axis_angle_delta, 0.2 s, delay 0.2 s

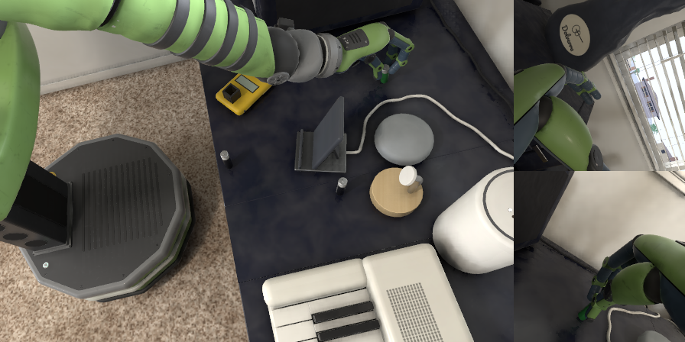R 876 -164 900, 50 4 -87, 86 8 50, 9, tips 15 31 147, 23 53 143, 6 56 143. L 593 126 1196, 53 -85 8, -84 -51 18, 118, tips 15 27 141, 23 -110 144, 6 -110 144. Camera 619 -559 1446, -2 42 -91, 97 -20 -11

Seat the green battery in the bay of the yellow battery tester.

right position: -1.1 0.1 1.6; gripper: 0.0; thumb: 0.1 0.5 0.0; index: -0.1 -0.3 -0.1; middle: 0.0 -0.4 -0.1
left position: 0.0 0.0 0.0; rotation: 0.26 -0.96 -0.03 0.1
